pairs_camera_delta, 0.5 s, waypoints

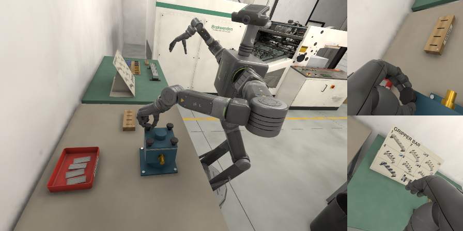R 36 -488 1268, -13 83 54, -99 -12 -5, 96, tips 15 -12 123, 21 106 124, 4 106 125, -13 107 122, -28 104 102. L -114 45 754, -14 83 54, 89 34 -30, 24, tips 15 -28 124, 24 -67 125, 6 -67 125, -10 -42 56, -22 -42 51. Base. Camera 641, 13 -83 -54

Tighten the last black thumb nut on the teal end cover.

R: position x=+0 y=+0 z=+0 rotation rx=+0.0 ry=+0.0 rz=-0.1 | L: position x=-1 y=+0 z=+0 rotation rx=-5.8 ry=+34.6 rz=+22.4 grip=-16 thumb thumb_x=+3 thumb_y=-34 thumb_z=-14 index index_x=-2 index_y=+18 index_z=-6 middle middle_x=+0 middle_y=+16 middle_z=-6 ring ring_x=+0 ring_y=-1 ring_z=+0 little little_x=+0 little_y=+0 little_z=+0 | base forward=+0 left=+0 turn_left=+0.0
